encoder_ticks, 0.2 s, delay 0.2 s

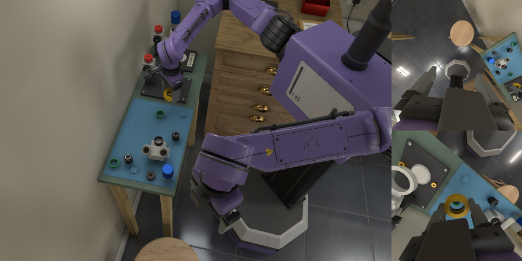R joints 122 96 48 122 -68 -99 -125, 380 -406 125, 1 1 -100, -6 100 1, 57. L joints 144 -1 24 63 18 -101 53, 575 112 405, 0 0 -100, 0 -100 0, 94. Torso joints 785. Camera 749 259 1012, -34 -44 -83, -85 53 6
3437,3144,2591,3442,1278,918,624,57,3689,2039,2320,2760,2256,895,2651,94,785

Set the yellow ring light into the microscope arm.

3409,3355,2743,3442,1348,716,669,47,3689,2039,2319,2761,2254,899,2649,94,786
